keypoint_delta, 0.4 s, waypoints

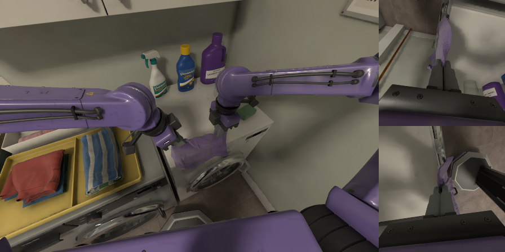R 110 411 292, 0 100 0, 42 0 -91, 5. L -33 373 229, 38 91 18, -42 0 91, 6. Base. Head -8 52. Camera 565, 0 79 61, 100 0 0

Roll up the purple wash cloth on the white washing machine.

R475505552502499496498499504 L470510561497500505501500497 B500500500 E501500
